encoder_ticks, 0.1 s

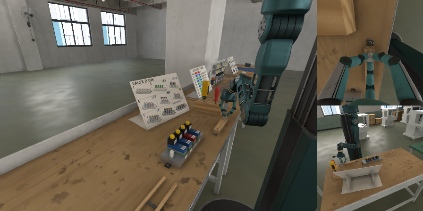R joints 81 -3 122 23 -86 148, 172 -305 58, 0 1 -100, -73 69 0, 13, tips 0 -14 153, 13 8 153, -13 7 154. Torso joints 750. Base. Camera 259 717 493, 31 -87 -38, -94 -34 1
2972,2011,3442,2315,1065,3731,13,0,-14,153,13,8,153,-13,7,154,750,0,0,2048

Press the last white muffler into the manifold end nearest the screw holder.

2972,2011,3441,2314,1065,3731,0,0,-12,152,9,5,153,-10,6,152,750,0,0,2048
